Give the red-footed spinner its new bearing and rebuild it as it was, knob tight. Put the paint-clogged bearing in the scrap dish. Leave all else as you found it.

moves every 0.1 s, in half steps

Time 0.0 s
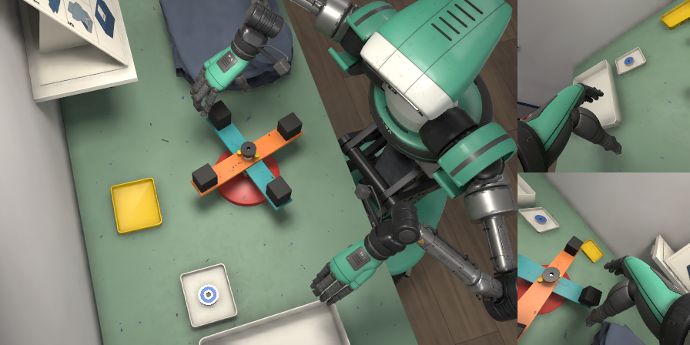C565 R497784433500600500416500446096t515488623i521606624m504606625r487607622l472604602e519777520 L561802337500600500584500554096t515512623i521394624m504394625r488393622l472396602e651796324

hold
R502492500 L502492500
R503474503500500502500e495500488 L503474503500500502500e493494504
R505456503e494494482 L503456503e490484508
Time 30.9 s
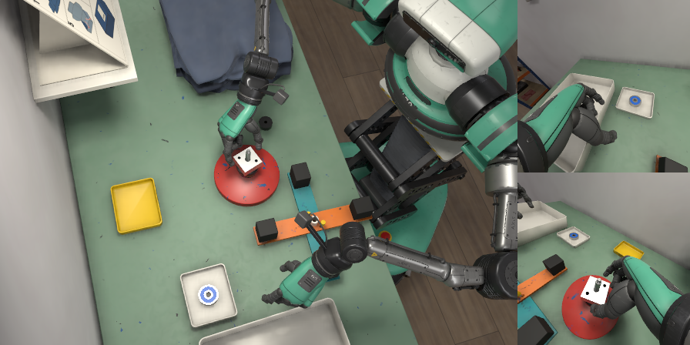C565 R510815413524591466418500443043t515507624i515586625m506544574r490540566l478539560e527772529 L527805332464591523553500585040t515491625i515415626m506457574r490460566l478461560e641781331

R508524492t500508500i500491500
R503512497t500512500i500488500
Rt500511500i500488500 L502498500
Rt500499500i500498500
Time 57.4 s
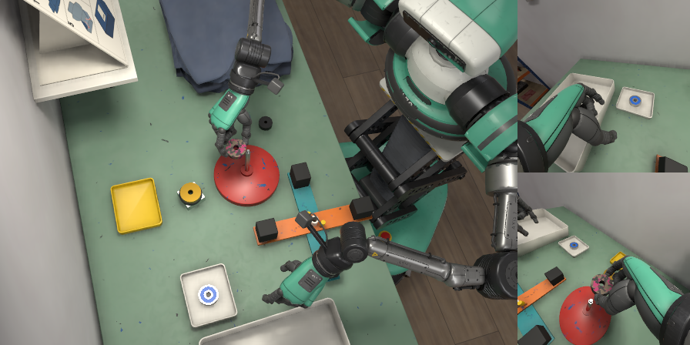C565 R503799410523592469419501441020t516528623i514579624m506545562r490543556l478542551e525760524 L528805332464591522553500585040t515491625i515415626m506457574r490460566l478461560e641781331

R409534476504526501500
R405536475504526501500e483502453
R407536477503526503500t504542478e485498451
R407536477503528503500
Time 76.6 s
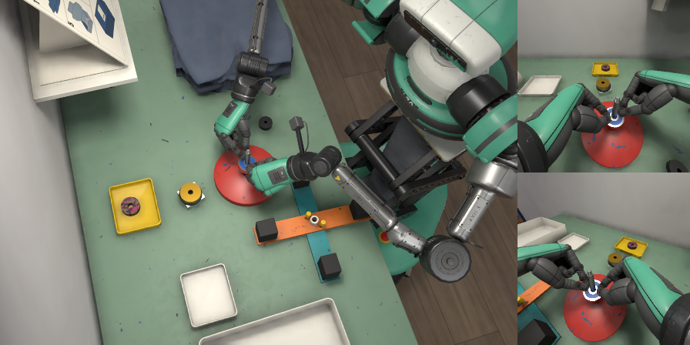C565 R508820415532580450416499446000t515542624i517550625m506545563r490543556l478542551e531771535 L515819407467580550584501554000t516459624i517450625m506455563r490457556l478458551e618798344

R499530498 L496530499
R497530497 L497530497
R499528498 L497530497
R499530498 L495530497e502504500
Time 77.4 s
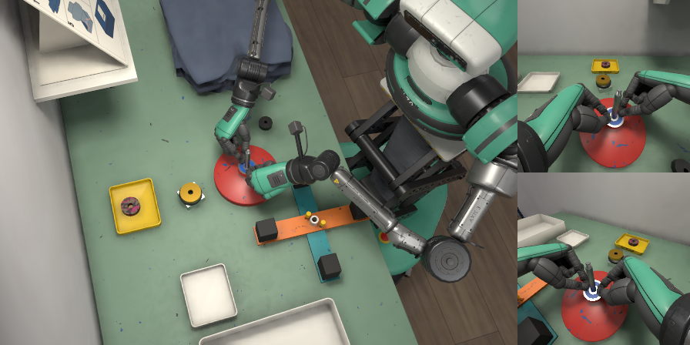C565 R508825415532580450416499446000t515542624i517550625m506545563r490543556l478542551e530773534 L515824407467580550584501554000t516458624i517450625m506455563r490457556l478458551e619799344

R497528497 L497528497
R499532498e496500493 L496532499
R499536498i506472485 L496534499i505528485
R499538498 L494536499
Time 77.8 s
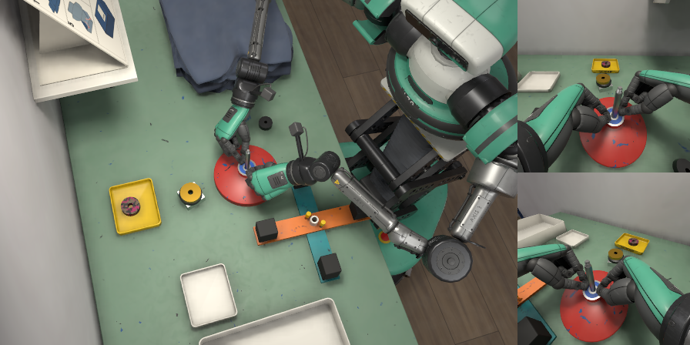C565 R508825415531580449416498446000t517542624i517550625m506545563r490543556l478542551e530772534 L515825407467580550584501554000t517457623i517449626m506455563r490457556l478458551e619800345

L494536499
hold
R491506496500500498500 L493506496500500498500
L492506498
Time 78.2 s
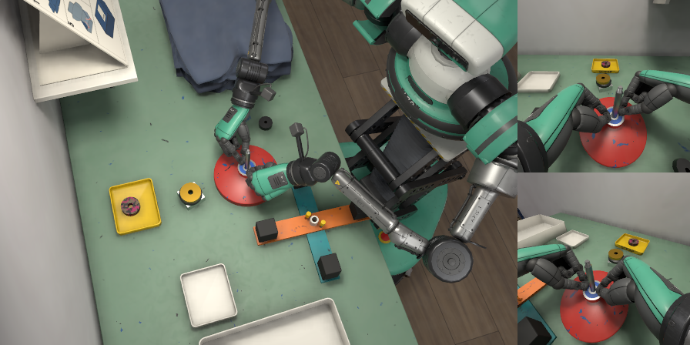C565 R508825415532580449416498446000t518542624i517550625m506545563r490543556l478542551e530772534 L515825407467580551584501554000t517457623i517449625m506455563r490457556l478458551e620800344

L494506499499498498500
Lt502476488i505526486
R500508502 Lt501481492i504521490
Lt501487495i503516493m500500501r500500501l501500501
Ri506473486 Lt500490496i502512495m500500502r500501502
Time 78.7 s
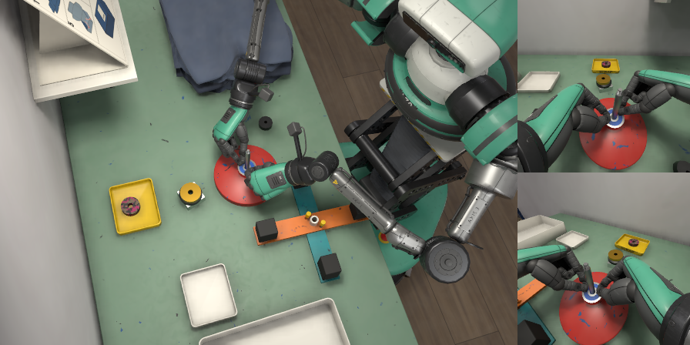C565 R507825414532580449416498446000t517542624i517550625m506545563r490543556l478542551e530772534 L514825407467580550584501554000t516458624i517449625m506455563r490457556l478458551e619800345

R500502508t500514493i503485493m500500502r500499502l500499501 L503500497499500498500t500499499i501503499m500501504l501501502
R499496514t499489500i500512501m500499507r500499504l501497503 L506490491t499518501i499483502m500500506r500500504l501502505
R495488519t498468500i498533501m500500508r500498508l501498507 L516476477t499532501i499468501m500500506r501503505l500501504
R491480520t499467501i498535501m500500506l500499505 L525466463t499530501i498468500m500500506r500502507l501502504
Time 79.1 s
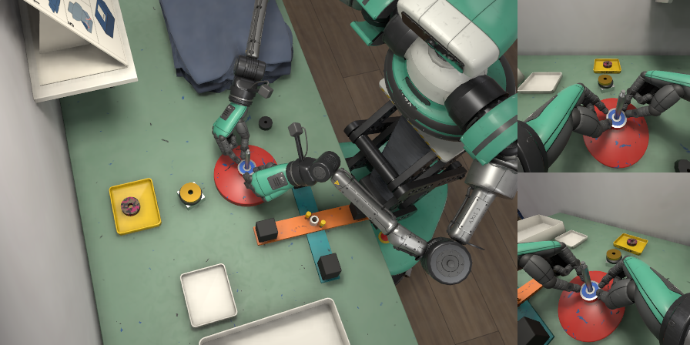C565 R506824417532580449416499446007t515531624i516562626m506544569r490541560l479539554e531772536 L516823404468581549584500554014t515473625i516434627m506456569r490459561l479460555e620799343

R482474531l500500503 L535464449496502499500t500518499m500500502l501502503
R473472537t500505500i500494499m500499504r500500502l500500502 L540464438493504496500t500507499m500501503l500501503e548460464
R456478520503500503500t500507500i500492499m500499503r500500502 L544468428483510492500i500499499
R442488492507498504500t500501500i500499499l500500502 L546472423472516487500
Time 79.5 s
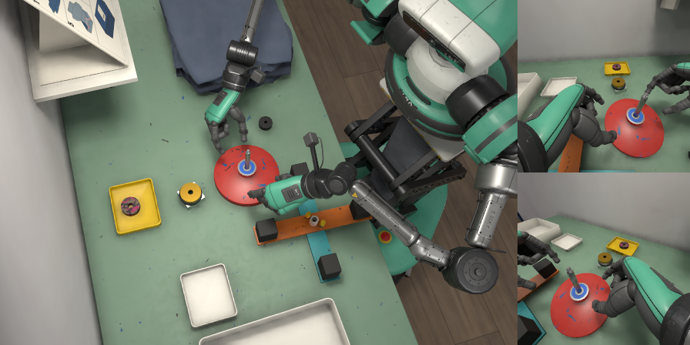C565 R500818423531581449416498446028t515517624i515576626m506543574r490540565l479539558e534769540 L524815391471585545586502551041t515491624i515415626m506457573r490460566l478462559e630791336

R438502467511496505500t500490500i500511500 L546476419469518484500t500499500
R438510452511498507500i500510500 L546476419469518484500t500499500
R439514446513498507500i500505500e459496424 L548476419469518484500
R439514444513498507500 L550476422467518484500
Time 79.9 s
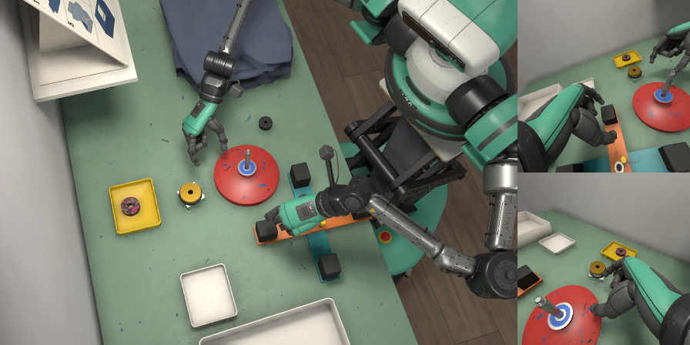C565 R487820414529586457418500443042t514508624i515586626m506543574r490540566l478539560e526769527 L535810373486595526592503539040t515491624i515415625m506457574r490460566l478462559e640782331

R439510446510500509500 L550478422467516484500
R442514449510500509500 L549480423469516484500
R455512458509500506500 L540482438474514488500
R468508470505500503500 L527486455482510491500
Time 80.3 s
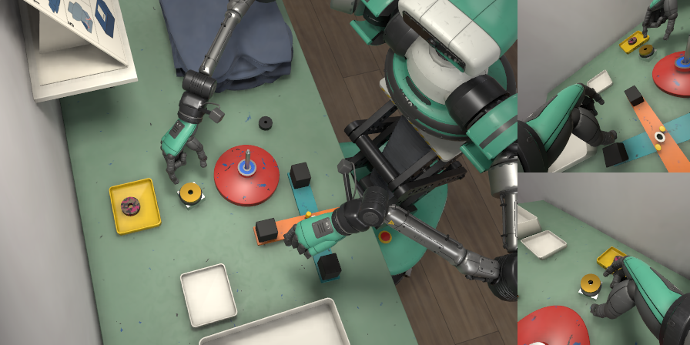C565 R475823404526590464418500442043t514507624i515586626m506543574r490540566l478539560e520770511 L545806356498600505596501528040t515491624i515415625m506457574r490460566l478462559e648776329

R481504485503500503500 L517492473489506493500
R489502493 L510496486495504497500
R495500497
L500500498498500500500
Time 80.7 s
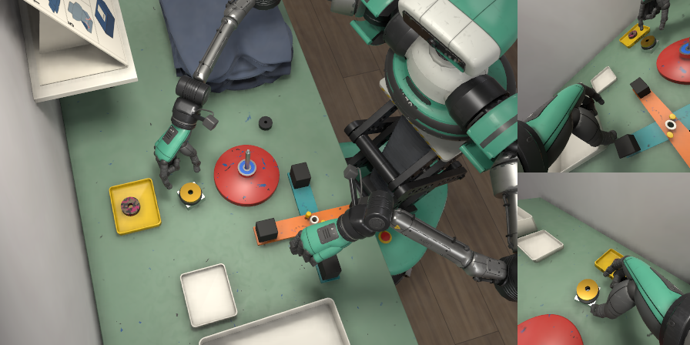C565 R472823402525591466418500442043t514507624i515586626m506543574r490540566l478539560e519771507 L548805352501600500597499525040t515491624i515415625m506457574r490460566l478462559e650775329

L500500500e498492500
hold
hold
hold
hold
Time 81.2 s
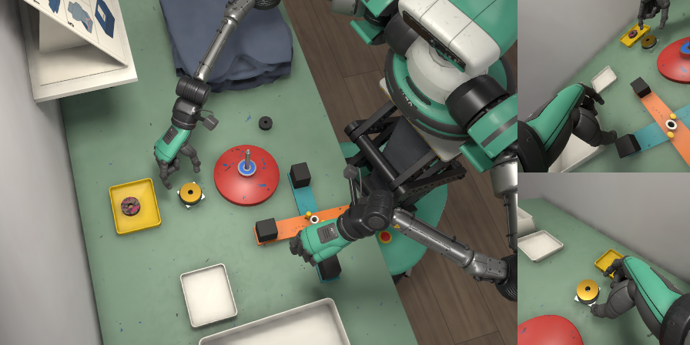C565 R472823401524591466418500442043t514507624i515586626m506543574r490540566l478539560e519771507 L548805352501600499597499525040t515491624i515415625m506457574r490460566l478462559e650774329

hold
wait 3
R512514484
R522528470e497502479
R522538470
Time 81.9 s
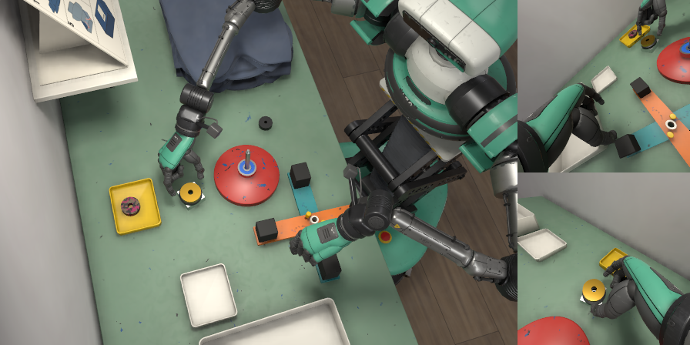C565 R475827398525591466418500442043t514507624i515586626m506543574r490540566l478539560e519771505 L548805352501600499597499525040t515491624i515415625m506457574r490460566l478462559e650774329

R513534481t500503500i500499500
R506526491t500509500i500494500
R503512497t500512500i500490500
R500504500t500511500i500490500
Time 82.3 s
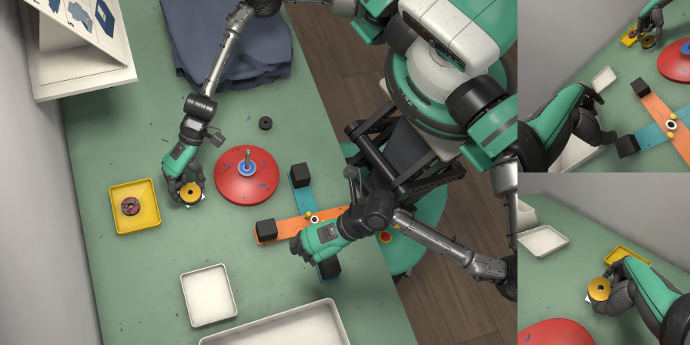C565 R476832396524591466418500442031t514516625i515580626m506543574r490540566l478539560e519773502 L548805352501600499597499525040t515491624i515415625m506457574r490460566l478462559e650774329

Rt500497500i500489500
R500500500t501501499i501496499
Rt501508498i501491498m500500497r500500498l501500498
Rt501518497i501489497r500500497
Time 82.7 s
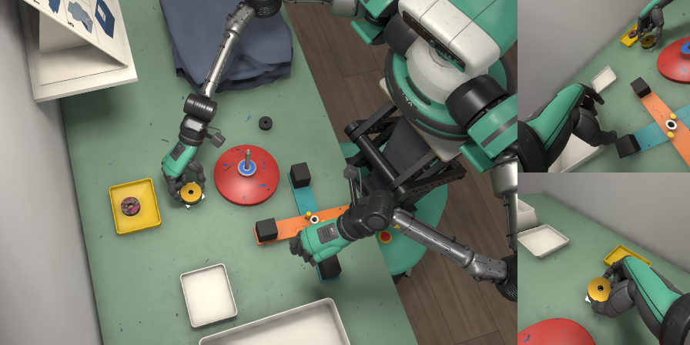C565 R476832396524591466418500442030t515515624i515576625m506543573r490540565l479539559e519773502 L548805352501600499597499525040t515491624i515415625m506457574r490460566l478462559e650774329

Ri502488498m500500497l501500497
R500486500t501518498i502485498m500500497r500500497
R502464500m500500497r500500497l500500498
R508446508m500500497r500500497l500500498
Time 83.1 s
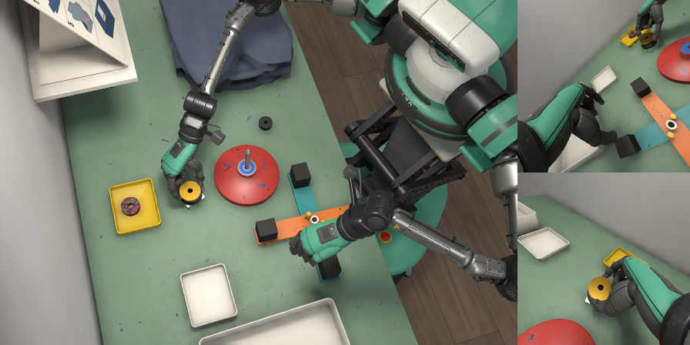C565 R476827396524591466418500442028t515517624i515577625m506543569r490540561l479539556e519772503 L548805352501600499597499525040t515491624i515415625m506457574r490460566l478462559e650774329

R524440520i501483497m500500497r500500497l500500498
R539442534e508470551
R554444548m500500497r500501497l500501498e513470565
R563448556
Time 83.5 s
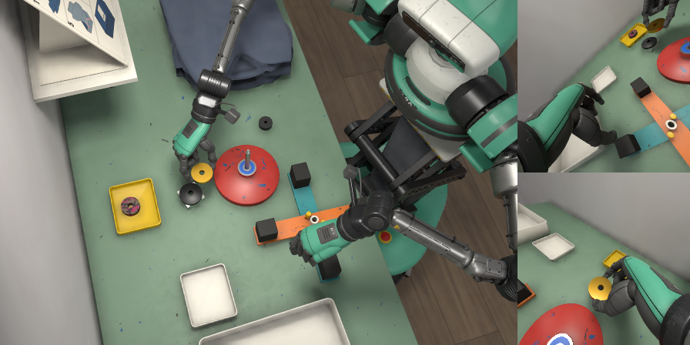C565 R485816404524591465418500443028t515517624i514577625m506543565r491541558l479540553e521766513 L548805352501600500597499525040t515491624i515415625m506457574r490460566l478462559e650774329

R566450557
R564448557t500516497m500501498r499501499l500501498
R564446557
R558454551
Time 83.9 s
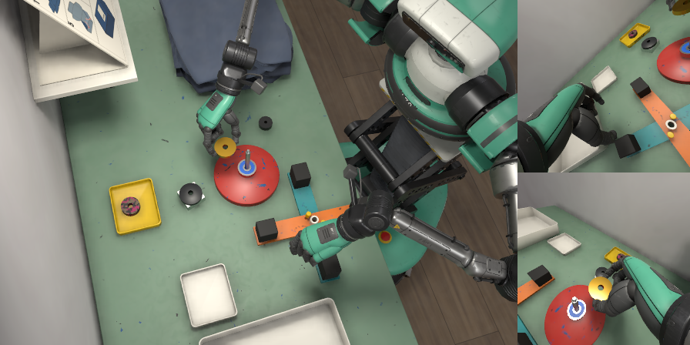C565 R499805416524591465418500443029t515517624i514577625m506544563r490542557l478541551e526764528 L548805352501600500597499525040t515491624i515415625m506457574r490460566l478462559e650774329

R542466537m500501499r500501499l500501499
R527478523
R516486512
R507494506
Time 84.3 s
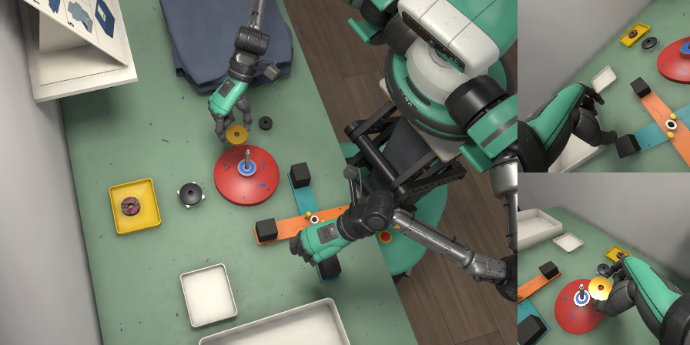C565 R504801420524591465418500443029t514517624i514577625m506545562r490543556l478542550e530763535 L548805352501600499597499525040t515491624i515415625m506457574r490460566l478462559e650774329

R503498503
hold
hold
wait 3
R514500485e493490486
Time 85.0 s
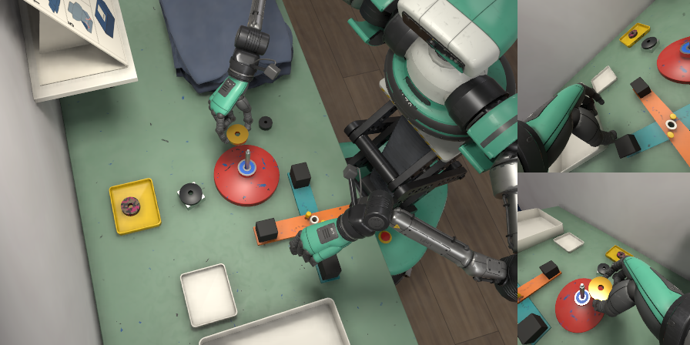C565 R504801420525591466418500443029t514517624i514577625m506545562r490543556l478542550e530763535 L548805352501600499597499525040t515491624i515415625m506457574r490460566l478462559e649774329

R526500467
R532500460
R529504466
R517504479
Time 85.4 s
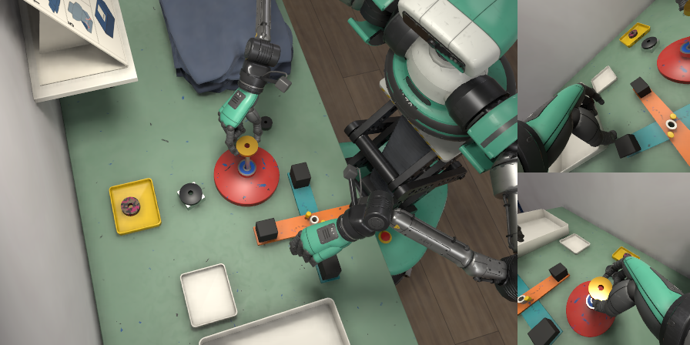C565 R511802412525591466418501442029t514517624i514577625m506545562r490543556l478542550e527762529 L548805352501600499597499525040t515491624i515415625m506457574r490460566l478462559e650774329

R506504493
R500504500
R500504500
R500504498
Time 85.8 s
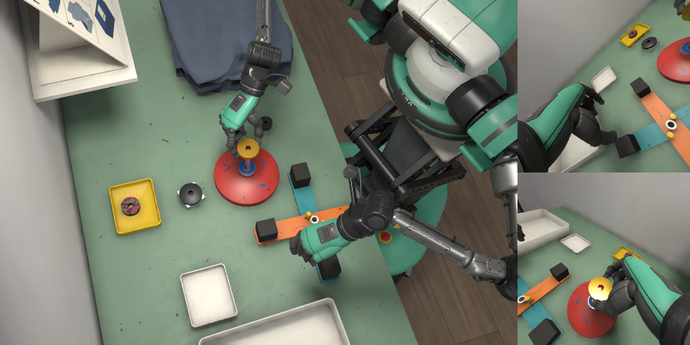C565 R511803412525591466418500442029t514517624i514577625m506545562r490543556l478542550e527762528 L548805352501600499597499525040t515491624i515415625m506457574r490460566l478462559e650774329

R500504498
R500506500
R500510502
R500514502
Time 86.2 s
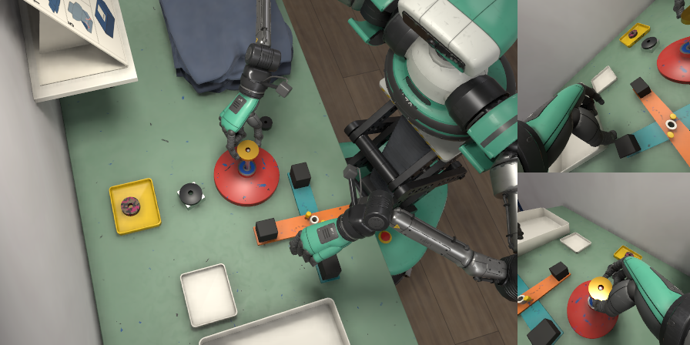C565 R511805412525591466418500442029t514517624i514577625m506545562r490543556l478542550e526763528 L548805352501600499597499525040t515491624i515415625m506457574r490460566l478462559e650774329

R500516500
R502510500
hold
hold
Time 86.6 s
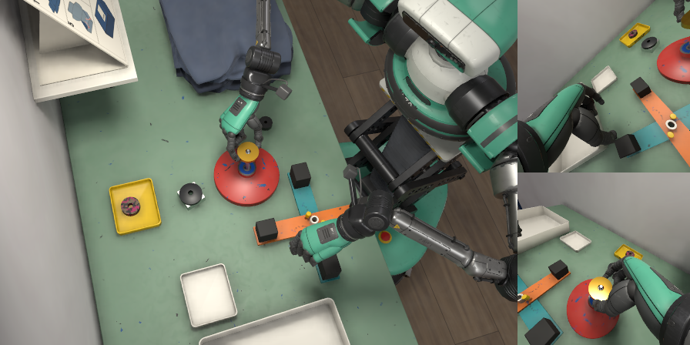C565 R511807412525591466418500442029t514517624i514577625m506545562r490543556l478542550e526763528 L548805352501600499597499525040t515491624i515415625m506457574r490460566l478462559e650774329

hold
R500526500
R500554500
R500570500
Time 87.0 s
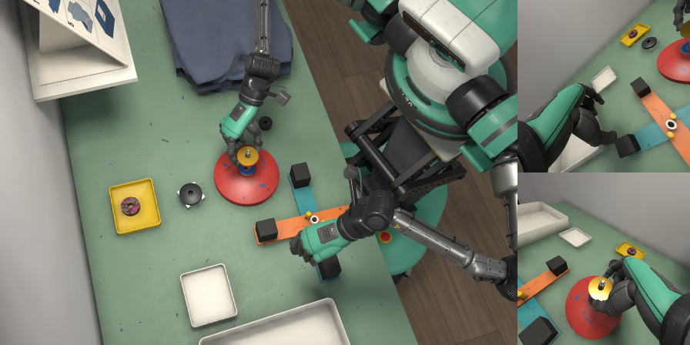C565 R511815412525591466418501442029t514517624i514577625m506545562r490543556l478542550e526765528 L548805352501600499597499525040t515491624i515415625m506457574r490460566l478462559e650774329

R500568500e497516495
R500556500e497512495
R500538500t499512498i502488498e499510498
R500522502t500504500i501496500
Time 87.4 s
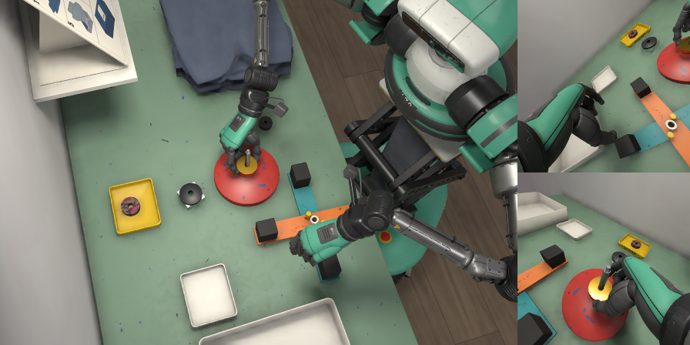C565 R511826412525591466418500442030t514517624i515577625m506545562r490543556l478542550e526768527 L548805352501600499597499525040t515491624i515415625m506457574r490460566l478462559e649774329

R500510502t500499500i500501500
Ri499501500
Rt500499500i499502500
Rt500498500i500502500
Rt500494500i500506500m500499502r500499502l500499501
